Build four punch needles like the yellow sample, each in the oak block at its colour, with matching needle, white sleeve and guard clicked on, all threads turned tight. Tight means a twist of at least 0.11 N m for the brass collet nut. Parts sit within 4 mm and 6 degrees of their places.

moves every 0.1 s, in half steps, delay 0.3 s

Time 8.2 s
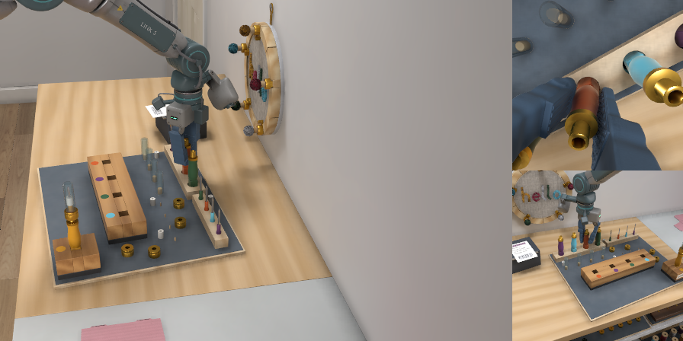C530 R469687581500600500544500590022e403569534

R457442496
R433452495
R412464493
R402478494
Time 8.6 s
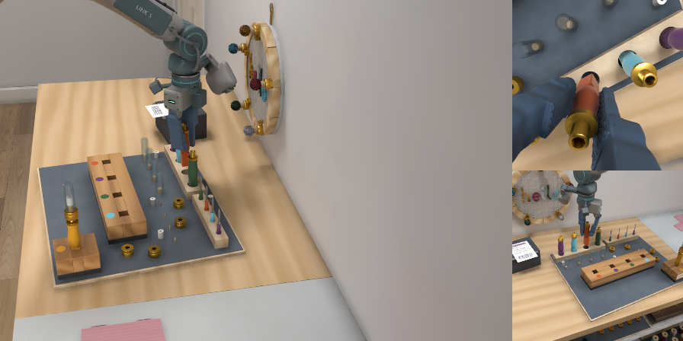C530 R466675581500600500544500590022e398558532

R398490493499498502500
R400496492
R409500492
R421502493
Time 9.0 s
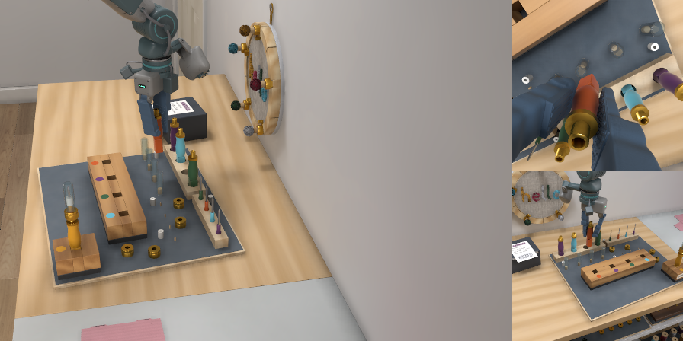C530 R450669580501600500544500590022e390547531

R435506495
R449508496
R462510495
R478508496
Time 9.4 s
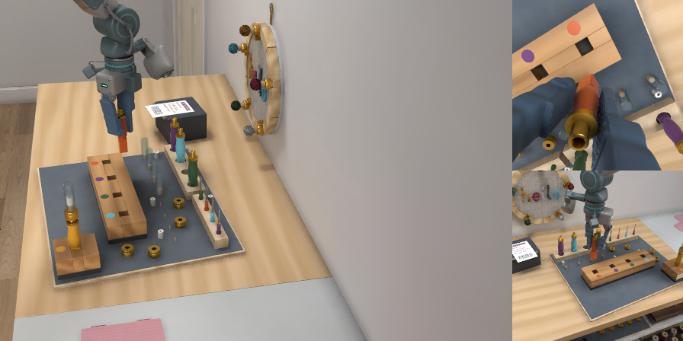C530 R429670579500600500544500590022e379538531

R490506499
R494502498
hold
hold
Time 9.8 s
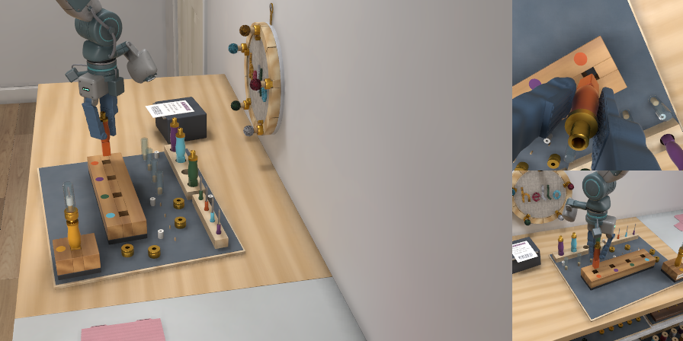C530 R422672579500600500544500590022e377537532

hold
R500502500
R500508500499498502500
R499514498
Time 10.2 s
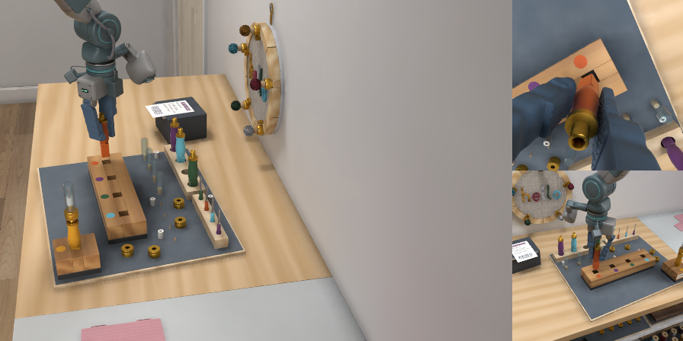C530 R422673579500600500544500590022e377537532

R499516498
R499516498
R497518497
R497524497
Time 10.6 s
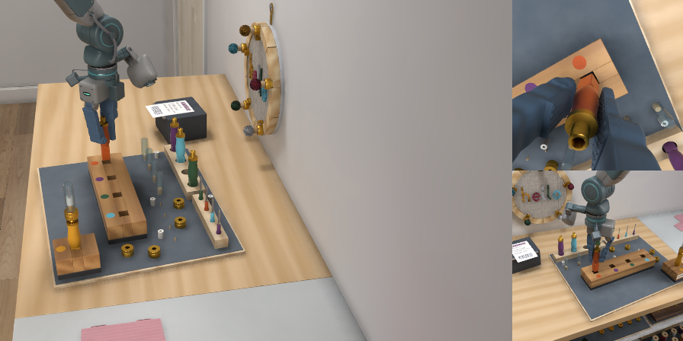C530 R422675579499600499543501590022e378539533

R498528499
R498526499
R499520498
R499512498
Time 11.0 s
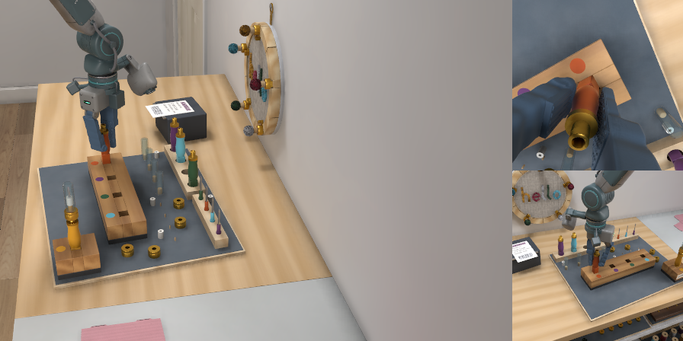C530 R422681579499600499543501590022e380543536

R499506498
R499502498
hold
hold
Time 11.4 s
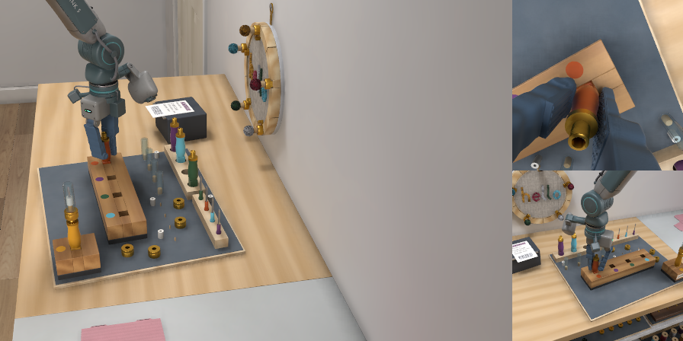C530 R422685579499600499543501590022e382545537

R499498498502500501511
hold
hold
hold
R498492499
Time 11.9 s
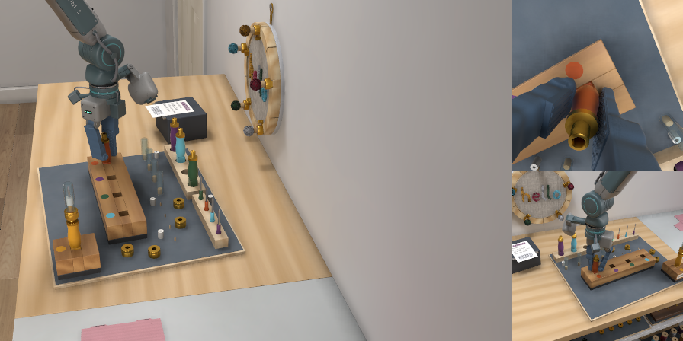C530 R422686579498600500543501590033e382545537

R499482502
R499466502
R500448500
R500432500
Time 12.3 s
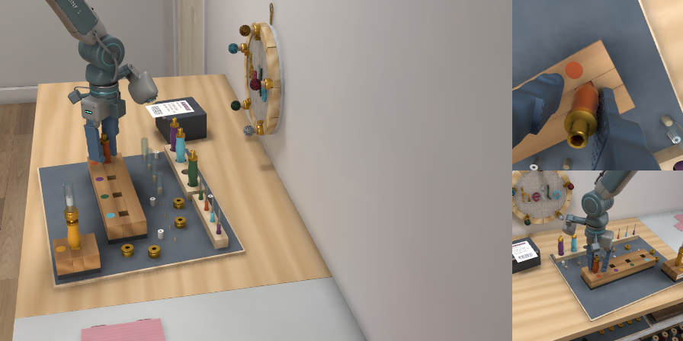C530 R422685579498600500543501590034e382545537

R498420499
R503422503
R514432510
R533450524
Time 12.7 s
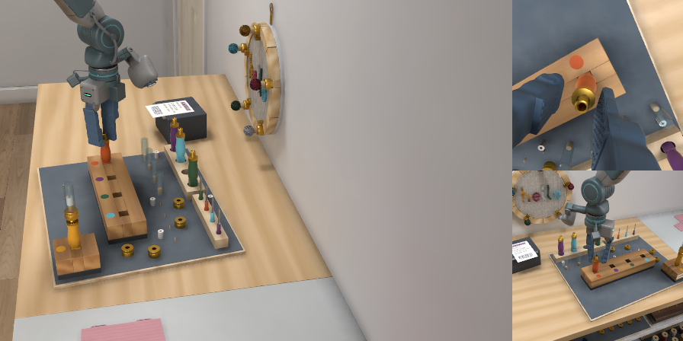C530 R422671580499600500543500590034e377537532

R553468540
R568488553
R576502560501502498500
R578512560
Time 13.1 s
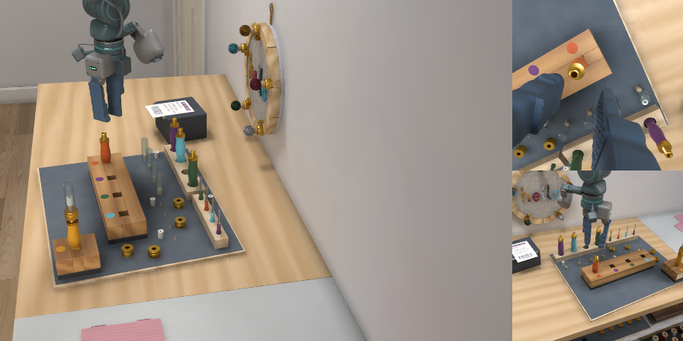C530 R427660584498600500543500590034e376535530

R576518560
R569520556
R561520549
R549520539
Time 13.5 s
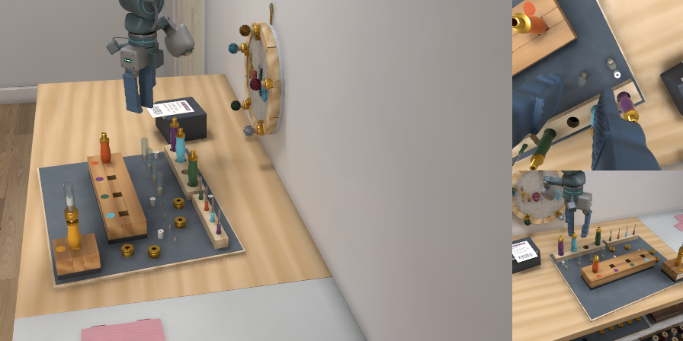C530 R444662597498600500544501590034e384548537

R536520527
R522516517
R512512510
R503506503
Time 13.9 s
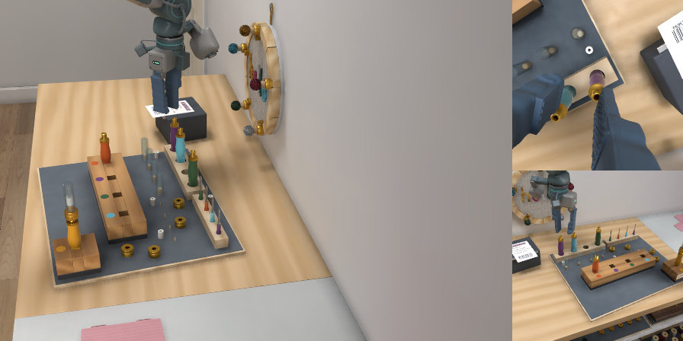C530 R457667607498600500543501590034e393566544

R500502500501502498500
R499498498
hold
hold
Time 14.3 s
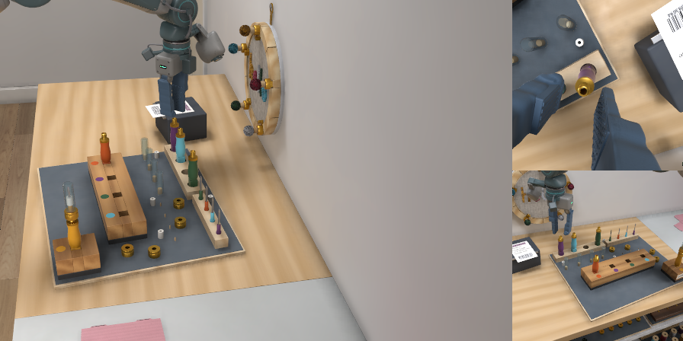C530 R459669609499600500544500590034e395573546

R497502497
R497508497
R499518498
R499528498
R499538498
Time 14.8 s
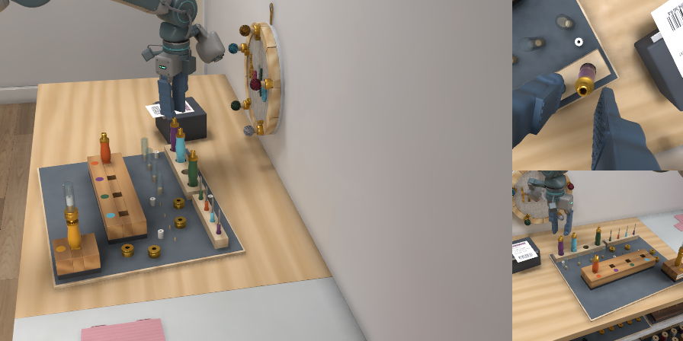C530 R459670609499600500544500590034e395573546

R497544497
R497546497
R499540498
R497532495
